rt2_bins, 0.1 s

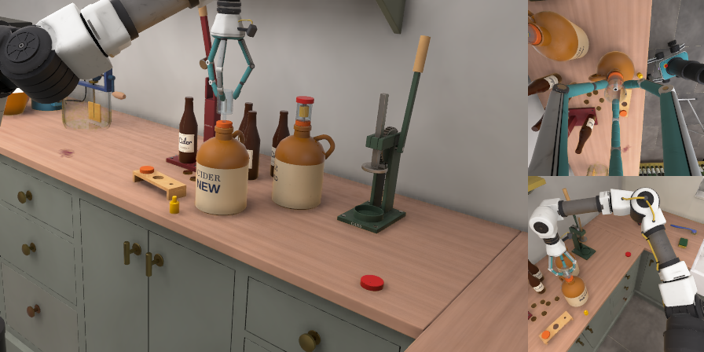R 550 -356 308, 0 0 -100, -57 82 0, 35, tips 0 -24 199, 20 11 198, -22 12 199. Camera -819 -858 598, 91 26 -33, 29 -95 7

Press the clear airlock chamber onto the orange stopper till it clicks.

0 128 128 125 128 128 128 226 128 128 128 128 128 128 128 128 128
